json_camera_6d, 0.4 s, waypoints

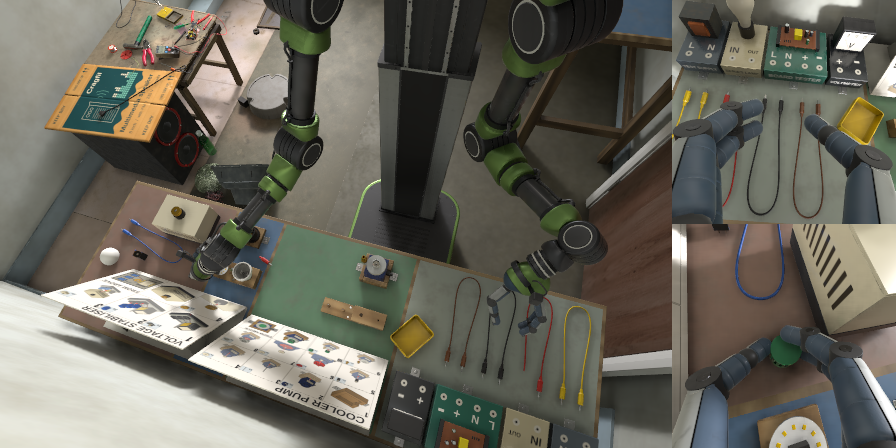R -437 110 1198, -46 -11 88, 42 -90 11, 16, tips 0 -20 145, 12 5 146, -12 21 147. L 396 224 856, -13 91 40, -95 -23 22, 39, tips 0 29 146, 12 -28 147, -12 -28 146. Base. Camera 1912, -12 -39 -91
{"right": {"position": [-0.437, 0.110, 1.198], "rotation": [-0.778, -0.426, -0.462, 0.424, -0.898, 0.114], "gripper": 0.016, "thumb": [0.000, -0.020, 0.145], "index": [0.012, 0.005, 0.146], "middle": [-0.012, 0.021, 0.147]}, "left": {"position": [0.396, 0.224, 0.856], "rotation": [-0.296, 0.351, -0.888, -0.947, -0.232, 0.224], "gripper": 0.039, "thumb": [0.000, 0.029, 0.146], "index": [0.012, -0.028, 0.147], "middle": [-0.012, -0.028, 0.146]}, "base": [0.000, 0.000, 0.000]}

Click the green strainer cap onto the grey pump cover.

{"right": {"position": [-0.422, 0.093, 1.151], "rotation": [-0.797, -0.358, -0.487, 0.334, -0.932, 0.140], "gripper": 0.000, "thumb": [0.000, -0.015, 0.143], "index": [0.012, 0.003, 0.145], "middle": [-0.012, 0.014, 0.145]}, "left": {"position": [0.395, 0.225, 0.856], "rotation": [-0.296, 0.351, -0.888, -0.947, -0.232, 0.224], "gripper": 0.040, "thumb": [0.000, 0.029, 0.146], "index": [0.012, -0.028, 0.147], "middle": [-0.012, -0.028, 0.147]}, "base": [0.000, 0.000, 0.000]}
